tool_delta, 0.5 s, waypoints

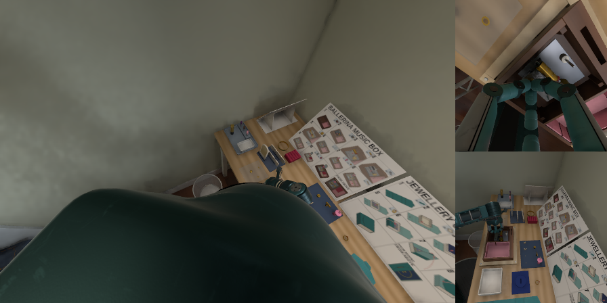R 208 775 179, -1 100 0, 66 0 -75, 1, tips 0 -9 151, 7 4 151, -8 5 151. Base. Camera 1607, 0 88 48, 100 0 0

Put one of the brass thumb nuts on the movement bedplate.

R500500504500500500499t500509495i487493491m512492492 B500500500
